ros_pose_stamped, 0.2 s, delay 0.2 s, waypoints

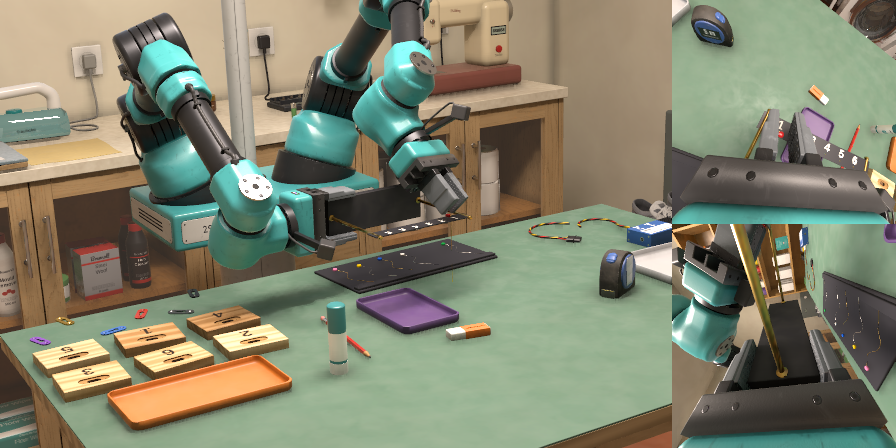R 699 -140 931, -7 100 -1, 0 -1 -100, 60. L 815 -14 956, 72 18 -67, 35 -93 13, 15. Camera 2222 -937 1401, -86 44 -27, 47 88 -5
right_pose: {position: {x: 0.6987, y: -0.1401, z: 0.9307}, orientation: {x: -0.710, y: -0.024, z: 0.026, w: 0.704}}
right_gripper: {position: 0.0599}
left_pose: {position: {x: 0.8154, y: -0.0136, z: 0.9556}, orientation: {x: -0.893, y: -0.191, z: -0.406, w: 0.015}}
left_gripper: {position: 0.0153}

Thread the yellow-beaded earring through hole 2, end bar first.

right_pose: {position: {x: 0.6987, y: -0.1395, z: 0.9313}, orientation: {x: -0.706, y: -0.030, z: 0.022, w: 0.707}}
right_gripper: {position: 0.0499}
left_pose: {position: {x: 0.8112, y: -0.0146, z: 0.9621}, orientation: {x: -0.892, y: -0.194, z: -0.407, w: 0.014}}
